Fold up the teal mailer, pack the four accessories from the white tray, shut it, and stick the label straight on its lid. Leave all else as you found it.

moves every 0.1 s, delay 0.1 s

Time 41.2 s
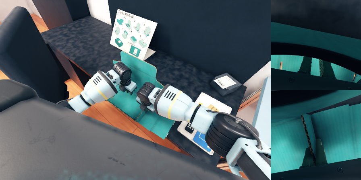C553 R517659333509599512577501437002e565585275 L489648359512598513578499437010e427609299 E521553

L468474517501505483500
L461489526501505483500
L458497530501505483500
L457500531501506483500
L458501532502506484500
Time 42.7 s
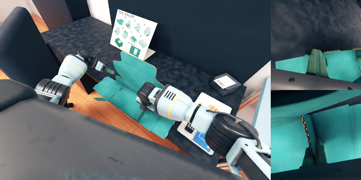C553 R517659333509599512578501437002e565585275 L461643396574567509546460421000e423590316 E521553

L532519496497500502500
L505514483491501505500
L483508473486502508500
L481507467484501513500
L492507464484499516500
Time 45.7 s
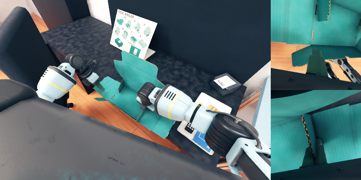C553 R517659334509599512577501436003e565585274 L449638352540591493569465437000e397602290 E521553

L472525467500499504500
L486539484500499503500
L499546504501500503500
L503528523
L501503536500500501500
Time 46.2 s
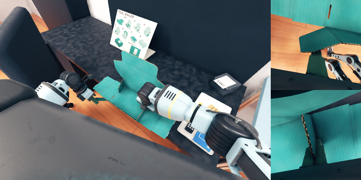C553 R518659334509599512577501437002e565585274 L440655343534594495572470437000e388604275 E521553

L504492537499500501500
L509491532498500501500
L516492528497500501500
L521495524496500501500
L525498520496500502500
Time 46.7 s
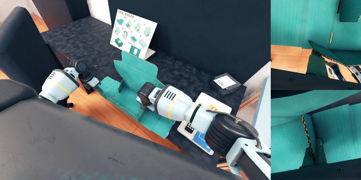C553 R518659334509599512577501437002e565585274 L445651361533594491572469438000e399603292 E521553

L529500515496500502500
L532501506495500502500
L532501497495500503500
L529502489497500506500
L525503482499500507500
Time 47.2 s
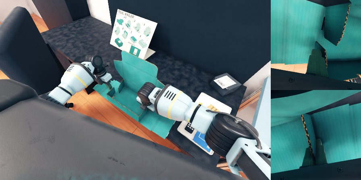C553 R518659334509599512577501437002e565585274 L461651364528594483574467441000e414602302 E521553

L519504476501500507500
L512505472502500506500
L504505469503500504500
L498505470503500503500
L497504482
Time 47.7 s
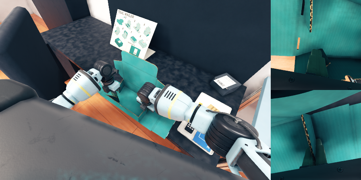C553 R517659334509599512577501437002e565585274 L468653349517598487577478440000e414607296 E521553

L499502495
hold
hold
hold
hold
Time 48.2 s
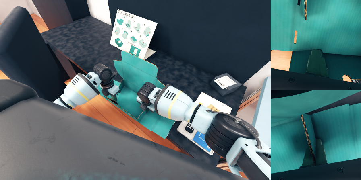C553 R517659334509599512577501437002e565585274 L468654346517598487577479440000e411608293 E521553

hold
L500502502
hold
L500501501
hold
